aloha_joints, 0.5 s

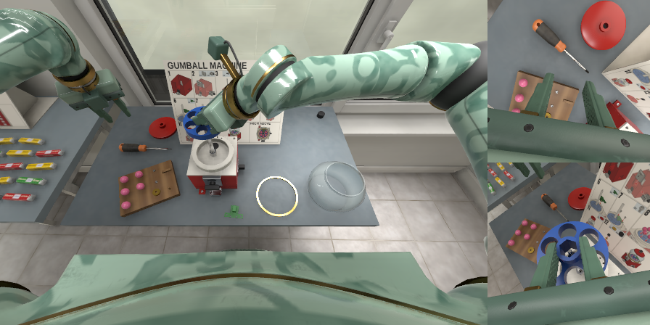R joints 99 23 -90 122 68 -61 -111, 446 93 284, 39 68 -63, 86 -51 -1, 28. L joints 87 63 -72 104 112 -114 -74, 519 366 218, 17 10 -98, 49 -87 0, 40. Torso joints 279. Base. Head 0 60. Camera 157 0 558, 50 0 -86, -1 -100 0
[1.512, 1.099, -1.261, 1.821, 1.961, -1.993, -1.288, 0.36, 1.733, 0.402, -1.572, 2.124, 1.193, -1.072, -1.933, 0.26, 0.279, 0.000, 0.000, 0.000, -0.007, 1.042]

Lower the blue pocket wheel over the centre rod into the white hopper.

[1.512, 1.099, -1.261, 1.822, 1.961, -1.993, -1.288, 0.36, 1.568, 0.402, -1.640, 2.097, 0.972, -1.022, -1.935, 0.17, 0.279, 0.000, 0.000, 0.000, -0.007, 1.042]
